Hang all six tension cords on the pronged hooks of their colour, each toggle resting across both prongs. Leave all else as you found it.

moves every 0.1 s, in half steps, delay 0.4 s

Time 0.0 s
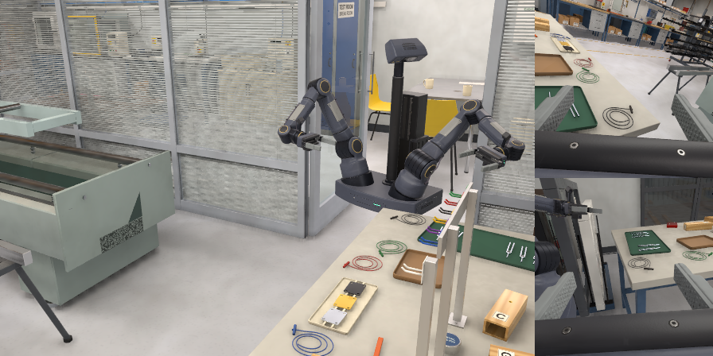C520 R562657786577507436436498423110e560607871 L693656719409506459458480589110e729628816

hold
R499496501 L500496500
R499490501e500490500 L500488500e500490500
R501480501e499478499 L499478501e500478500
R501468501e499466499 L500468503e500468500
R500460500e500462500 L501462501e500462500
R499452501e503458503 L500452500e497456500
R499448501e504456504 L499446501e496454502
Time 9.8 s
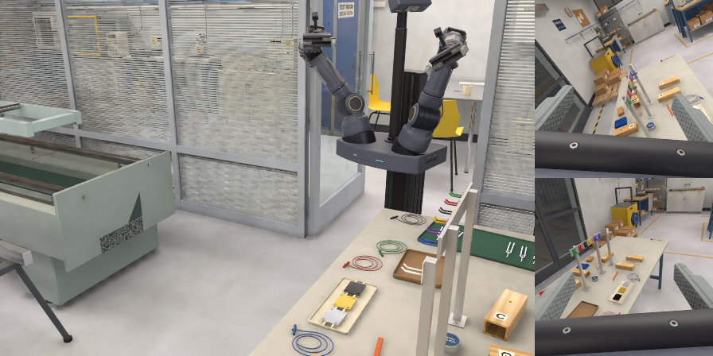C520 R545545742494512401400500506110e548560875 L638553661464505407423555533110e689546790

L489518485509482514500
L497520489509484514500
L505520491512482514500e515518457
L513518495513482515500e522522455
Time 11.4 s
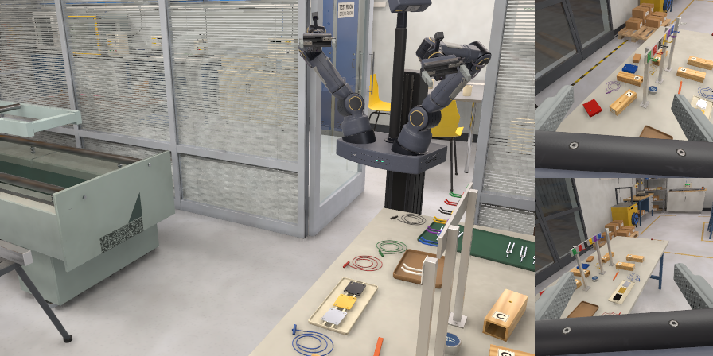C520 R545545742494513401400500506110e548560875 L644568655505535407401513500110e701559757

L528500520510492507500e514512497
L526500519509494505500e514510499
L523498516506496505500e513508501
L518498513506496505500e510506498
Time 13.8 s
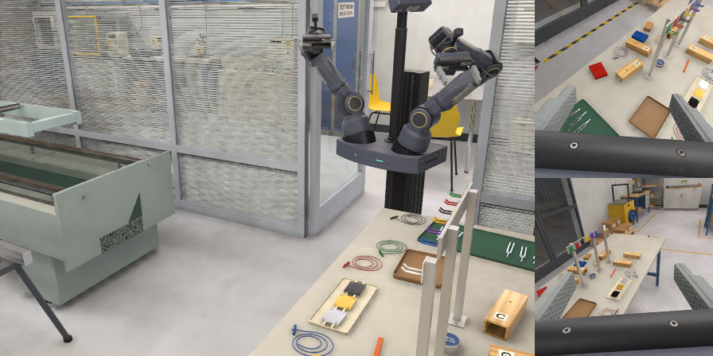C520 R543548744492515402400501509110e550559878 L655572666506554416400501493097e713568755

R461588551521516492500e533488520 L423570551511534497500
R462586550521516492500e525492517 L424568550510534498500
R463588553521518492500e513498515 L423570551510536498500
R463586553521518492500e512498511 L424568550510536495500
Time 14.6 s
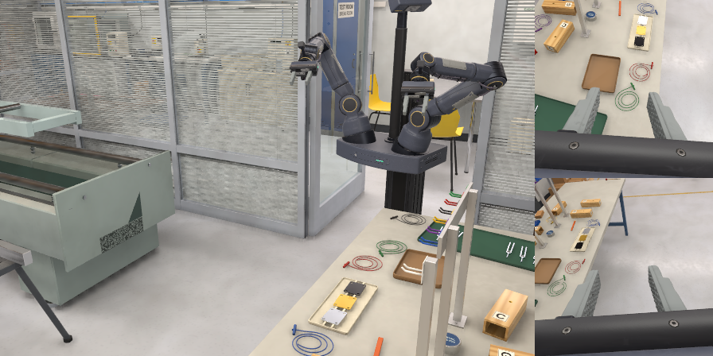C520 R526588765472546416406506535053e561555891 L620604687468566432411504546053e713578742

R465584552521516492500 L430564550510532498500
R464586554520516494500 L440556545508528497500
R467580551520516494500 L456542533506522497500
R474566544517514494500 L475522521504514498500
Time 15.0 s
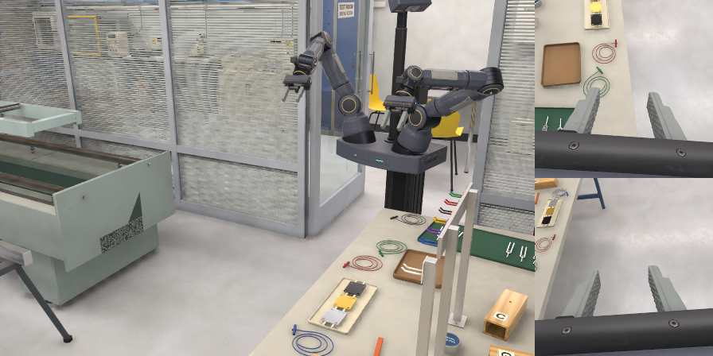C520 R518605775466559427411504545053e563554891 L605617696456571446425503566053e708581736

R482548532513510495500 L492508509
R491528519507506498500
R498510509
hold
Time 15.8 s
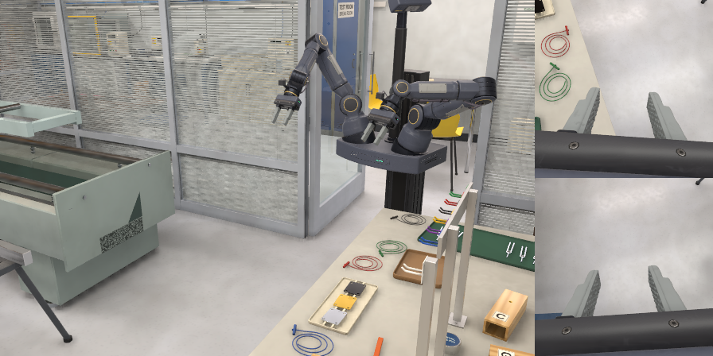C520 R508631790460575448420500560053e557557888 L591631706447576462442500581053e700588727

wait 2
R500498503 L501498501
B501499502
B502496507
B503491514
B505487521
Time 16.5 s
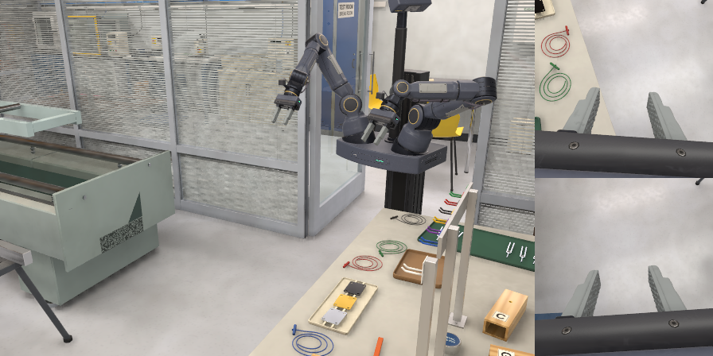C520 R508631790460575448420500560053e558556888 L591631706447576462442500581053e700588727

B508483527
B510479534
B512475541
B514472547
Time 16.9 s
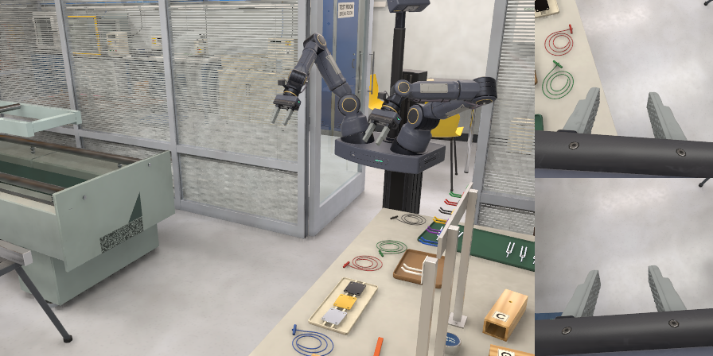C520 R507631787462575446418500558053e555556887 L592631705448576461439500579053e701588729

B516468553
B517465557
B518462563
B519460566
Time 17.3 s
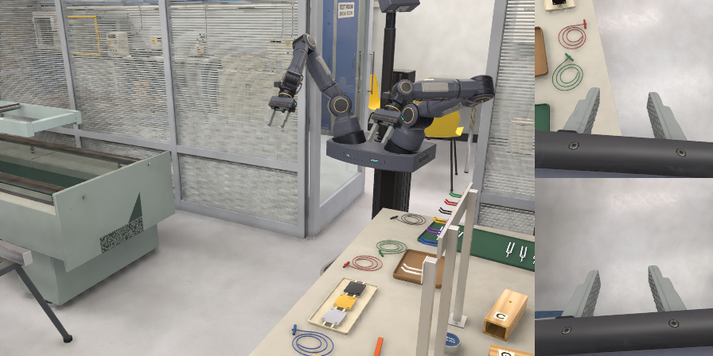C520 R503631776468575442412500548053e541557881 L598631704453576455431500572053e702588738

B521458570
B523455575
B524453579
B524453579
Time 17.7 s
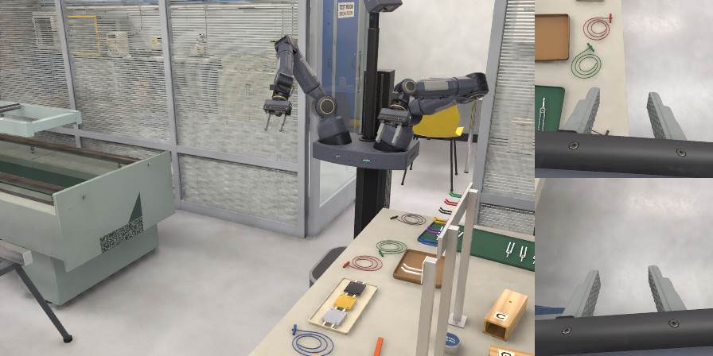C520 R501631757479575438405500532053e519557868 L606631703462576447419500558053e703588755

B526450583
B526450584
B526450584
B526449584
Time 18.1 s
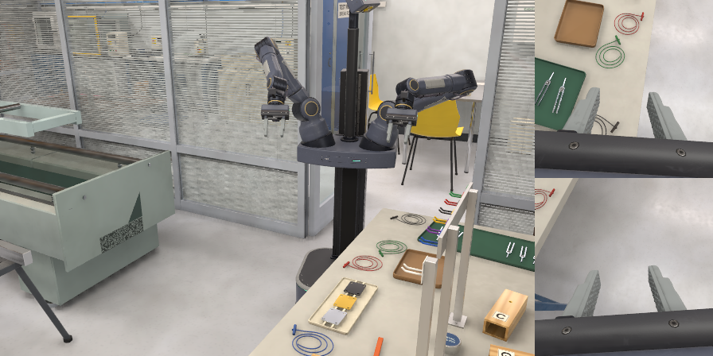C520 R502631732494575435400500509053e496557846 L617631704475576440408500538053e700588777

B525451582
B525452581
B524453579
B524453579
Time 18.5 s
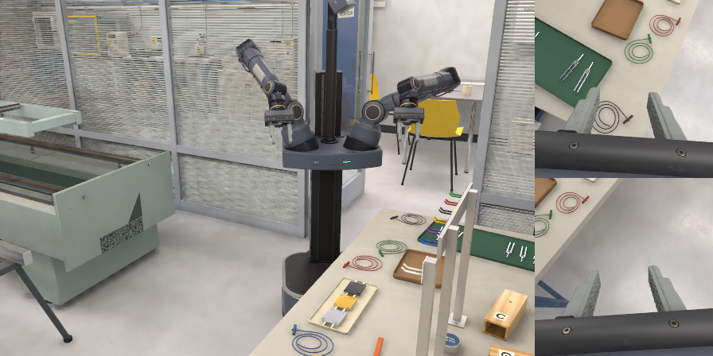C520 R511631706511575435401500483053e476557814 L629631709491576435401500513053e691588800

B523455573
R500498503 B521458569
R502496504500500500500 B520459568
B519463563
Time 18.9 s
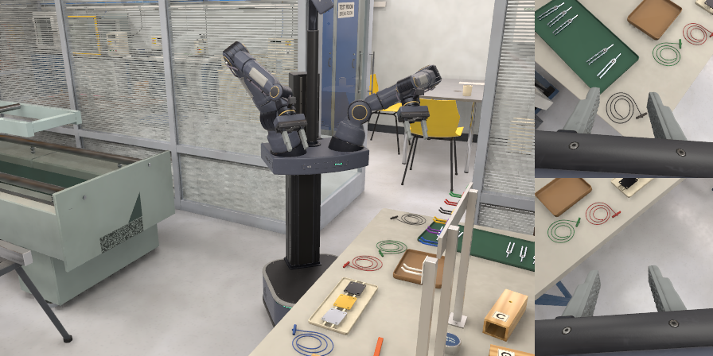C520 R527631682528575441410500457053e463557771 L640631717509576435401500486053e672588824

B518464559
B515468552
B513472547
B511476540
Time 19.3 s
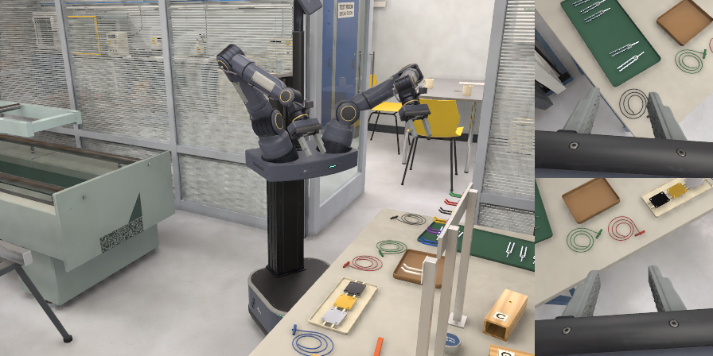C520 R543631667540575448420500439053e462556742 L647631724522576439406500466053e656588835

B510480533
B508484527
B506487521
B503491514
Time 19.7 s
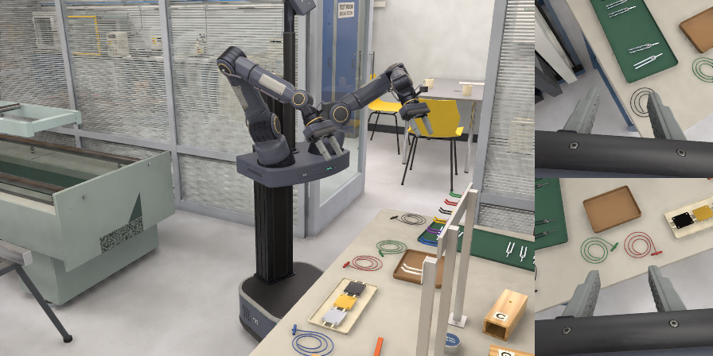C520 R555631659546575454429500429053e464556725 L650631730530576442411500454053e646588841

B501496506
hold
hold
hold
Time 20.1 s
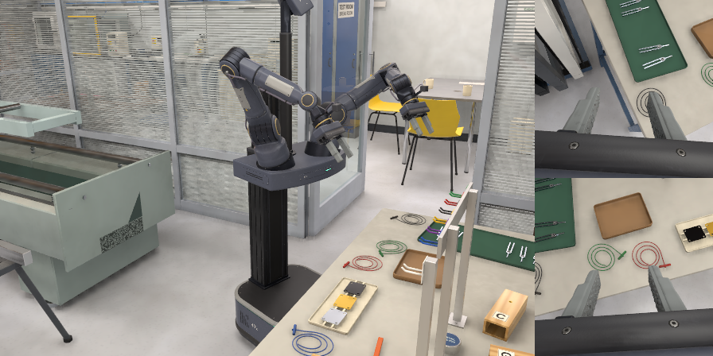C520 R562631656550576457435500424053e467556713 L652631733534576445415500447053e638588844

hold
hold
hold
R494520492 L486520495
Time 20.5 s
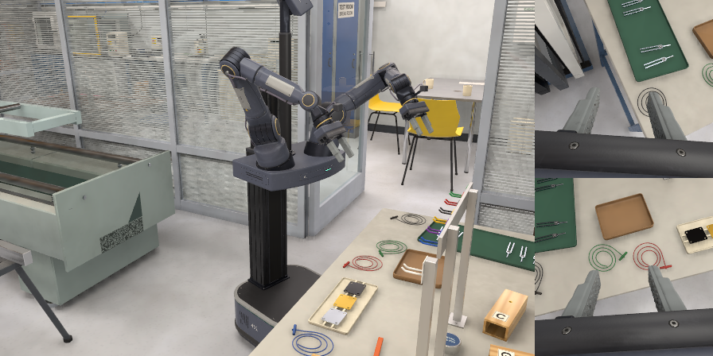C520 R562631656550575457435500424053e467556712 L652631733535576445415500447053e637588844

R491544478500498500500 L473544488
R486564465500496500500 L461562483501500501500
R483574460500496500500 L452572481501498501500e522516458
R481582458500496500500 L448582480501498501500e529528448
R483582460500496500500 L450582478e529534442
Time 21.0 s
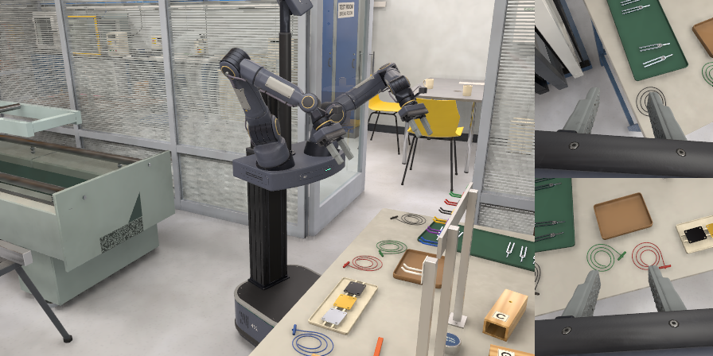C520 R562634654550575457435500424053e468557711 L650634733535576445415500447053e638588843

R483584460500496500500 L448582480501500501500e528542437
R483584457500494500500 L448582480501498501500e530550432
R483582457 L450582478503498500500e528558425
R480582457500496500500 L448582480e522560425
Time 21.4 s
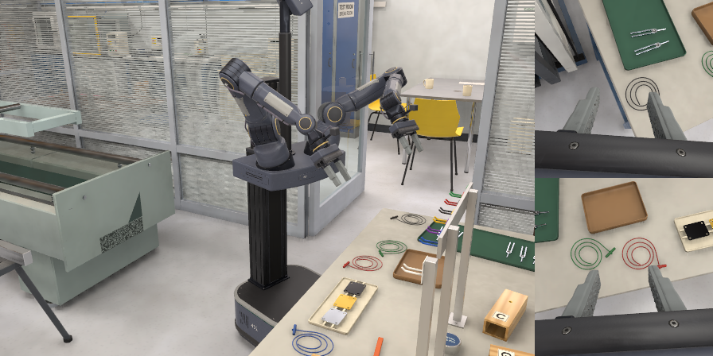C520 R559651645551576459438500422053e468564699 L640651728535577446416500446053e642591835

R481584458500496500500 L448584480501500501500e515568424
R481582458500496500500 L451580479503498503500e511570429
R483578460500496500500 L452578481e503572426
R483570463500496500500 L455572483e499568439
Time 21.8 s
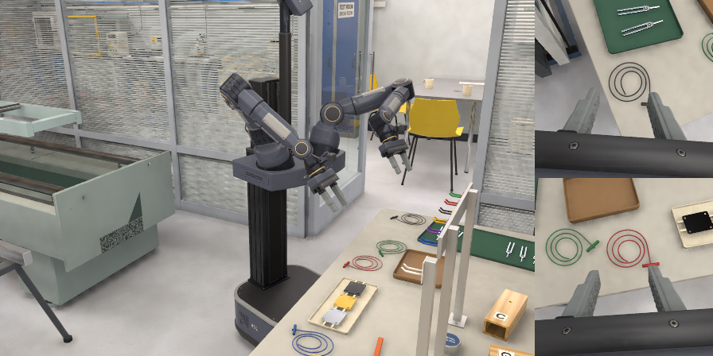C520 R555670635552576461441500420053e469576688 L629669723535578447416500445053e649602820

R486556471 L464558489
R491538481499498501500 L474538493501500501500
R497516492 L487518496
hold
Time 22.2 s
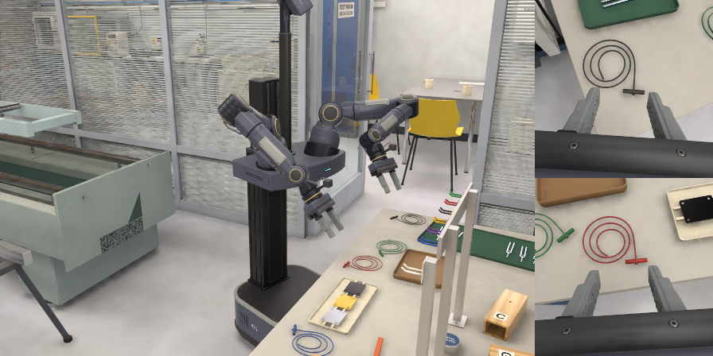C520 R552688626554576464444501417053e467592678 L619687718534579449417500444053e651617803

hold
hold
hold
hold
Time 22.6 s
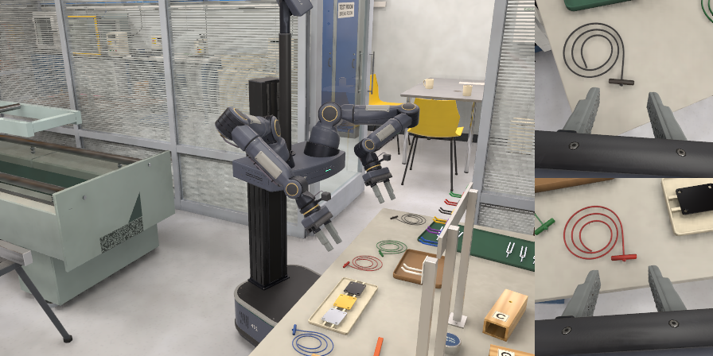C520 R550696622554576464445500417053e465603674 L614695716534579450417500444053e650626796

hold
R503498503 L501498501
hold
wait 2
R511512494 L507514493
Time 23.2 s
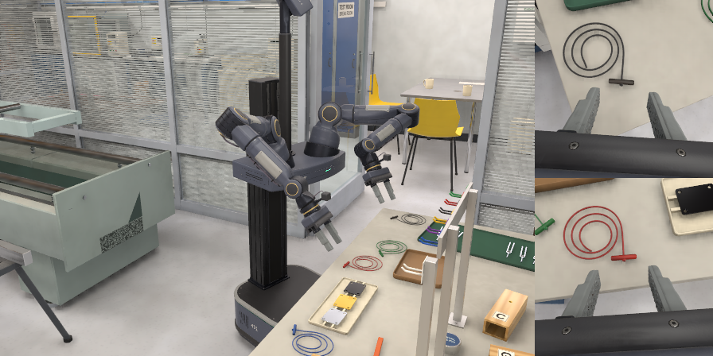C520 R550696622554576464445500417053e465602674 L614695716534579449417500444053e650626796

R523526486 L515532481
R532536480 L522540474
R530538479 L522540474
R526534483 L516536480
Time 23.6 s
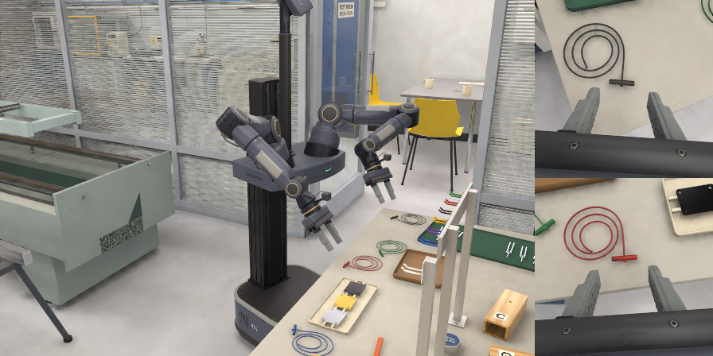C520 R551696621554576464445500417053e466604674 L615696715534579449417500444053e650626796

R519530488 L511532485
R512522492 L508524491
R506516497 L504518496
R503508500 L501508499
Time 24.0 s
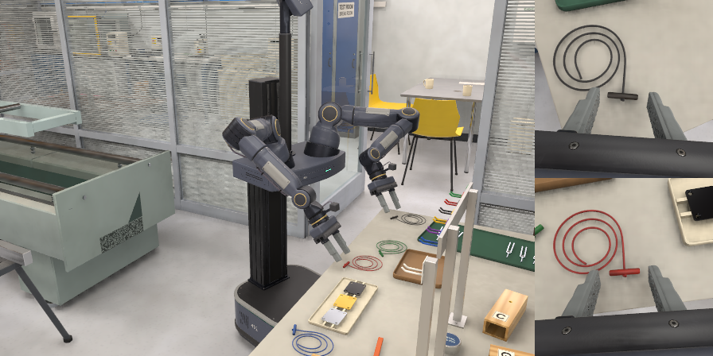C520 R557704617554577464445500417053e471611670 L619704710534579450417500444053e649631794

hold
L500500503
hold
hold
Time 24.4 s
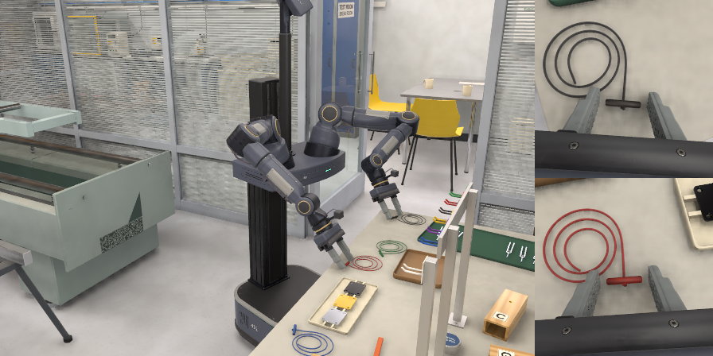C520 R560709616554577464445500417053e474616669 L621709708534579450417500444053e649634792

hold
R500500500499502499460 L500500503500500500460
R500500500499502499460 L500500503500500500460
R501500501500500500460 L501500501500500500460
hold
R501500501500500500460
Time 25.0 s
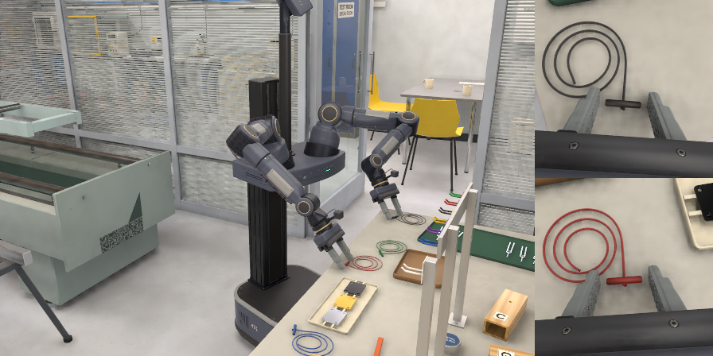C520 R560709616554576464445500417053e474617669 L621709708534579449417500444053e649635792

R500500500500500500460 L497500500500500500460
L499500501500500500490
L499500501499500501490
R499486501 L499484501499500501490
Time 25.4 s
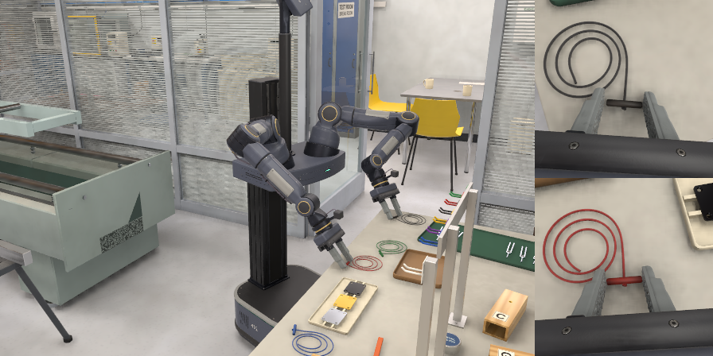C520 R560709616554576464444500417039e475617669 L621709708534579449417500444039e649635792

R500458503 L499458501
R500426503 L500428500e505454507
R499404504e487476505 L499408501e503440508
R499394504e477448519 L500396503e502428510
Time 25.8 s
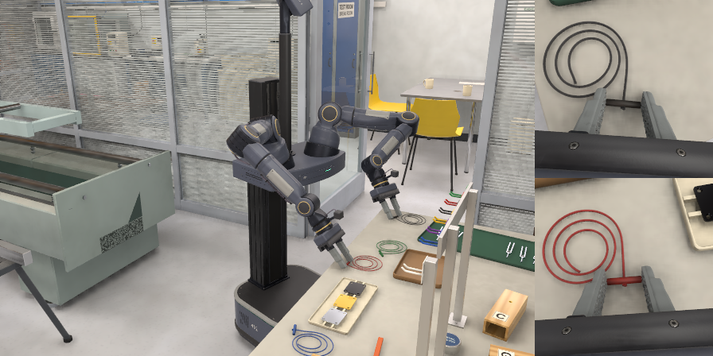C520 R560708615554576464444500417039e474616669 L621708708534579449417500444039e649634793

R499388504 L499390501e498422514
R502388504 L503392503e494424516
R502392507500502500500 L504394504e491430519
R502392513499504499500 L506394505499498499500e490434523
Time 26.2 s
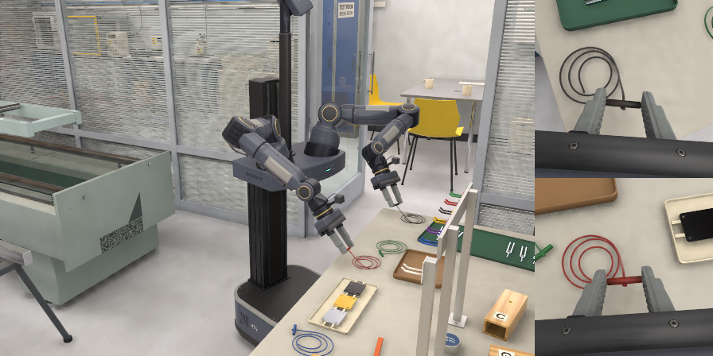C520 R560692615554576464444500417039e471610671 L621693708534579449417500444039e649625794

R504390520499506499500 L510394509499496499500e487436526
R505390524500506500500 L515392511499496499500e484438529
R507394528500508500500 L518394513499494499500e483444530
R507394531499510499500 L519394515499492499500e482446532
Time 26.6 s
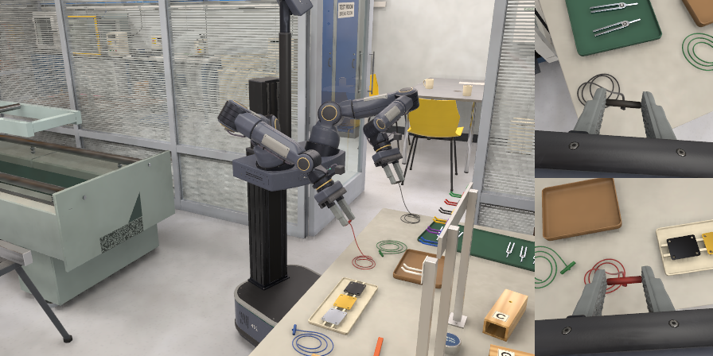C520 R560668616553576463443500418039e467596676 L621669708534579449417500444039e648609798

R507394536499510499500 L522394517497492497500e480450533
R506398538499510499500 L526396519497492497500e482456532
R507396539499512499500 L528396520497492497500e480458531
R507398539499512499500 L528398520497492497500e478462526
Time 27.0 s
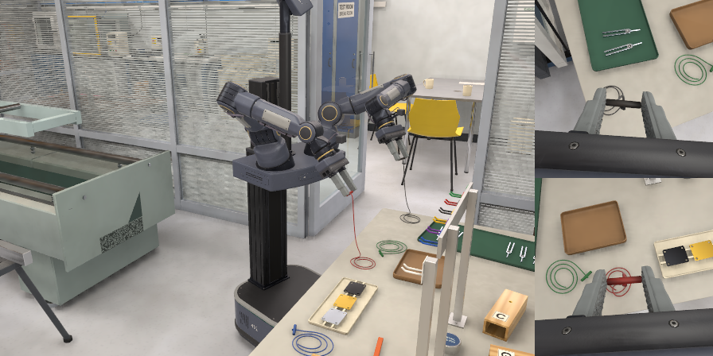C520 R561642622552575459438500422039e466578687 L625643711537578450420500440039e644592807

R509396541499512499500 L528396520497490497500e477462522
R507398539499512499500 L525398520497490497500e477466517
R507396539499514499500 L526396519498490496500e475466515
R507398539499514499500 L528398520498492496500e475468510
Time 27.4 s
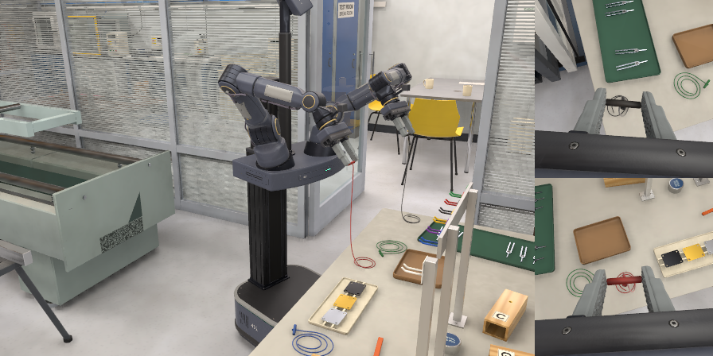C520 R563622630549575455432500426039e467569695 L630623714541577451423500436039e641585812

R507396539497512497500 L525396520497492497500e475468507
R506396541497512497500 L525394520497490497500e475470501
R504400539499512499500 L525396520497490497500e474470495
R507398539499512499500 L526396519497490497500e473470491
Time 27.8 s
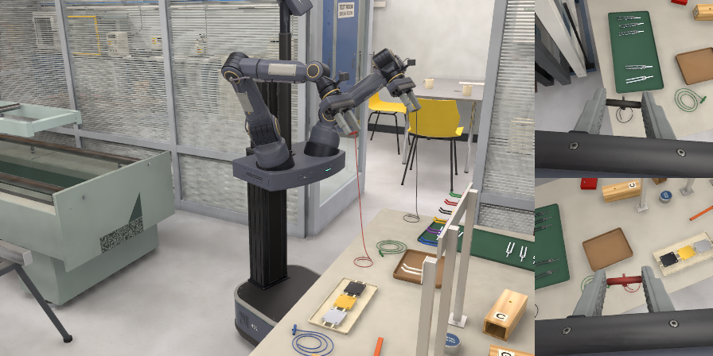C520 R565600638545574449425500434039e469560705 L636601718546575452427501431039e635577817

R507398539499512499500 L526398519496490496500e472472486
R506402538497512500500 L525400520497492494500e472474480
R504404537497512500500 L523402519498492496500e471476473
R506418532499512499500 L519416518497492497500e473478470
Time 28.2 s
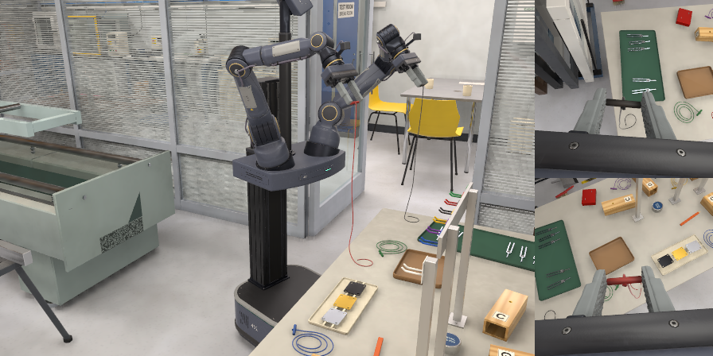C520 R566577646541572444420500441039e473555711 L642578722550573454432500426039e630570817

R504436525499508499500 L515436514499494499500
R502462515499504499500 L509462508499496499500
R499484507500502500500
L497496503
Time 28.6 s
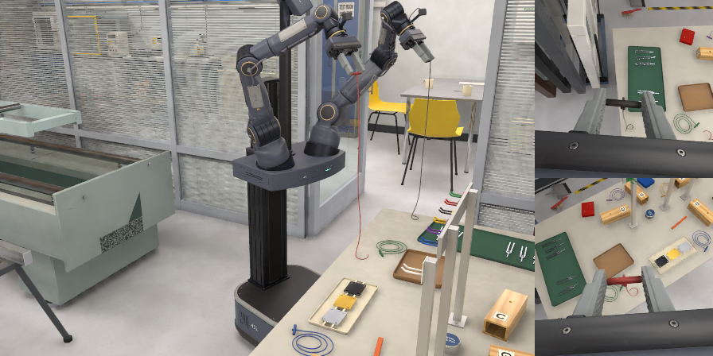C520 R568556655536571440415500448039e480554710 L647556726554571456437500422039e624564813

hold
hold
hold
hold
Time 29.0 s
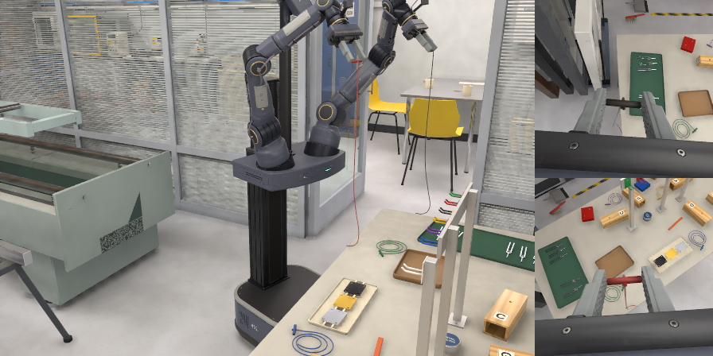C520 R568549657535571439413500451039e487554709 L649549727556571457439500421039e620561809

R496498502
hold
hold
hold
